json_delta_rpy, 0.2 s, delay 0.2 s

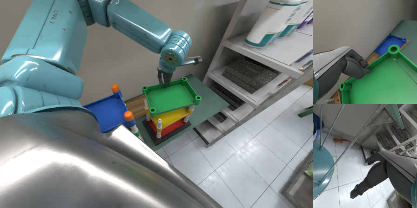R 129 -223 600, 4 -4 -100, 92 38 2, 96, tips 15 -12 123, 21 106 124, 4 106 125. L 416 245 1114, -4 -12 -99, -50 -86 12, 0, tips 15 -40 123, 21 -50 125, 4 -52 124. Base. Head 38 53. Camera 95 46 1460, 47 37 -80, 62 -79 0

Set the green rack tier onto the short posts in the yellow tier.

{"left": {"position": {"x": -1.5, "y": 2.2, "z": -5.3}, "rotation": {"roll": 0.1, "pitch": -0.2, "yaw": 3.6}}}
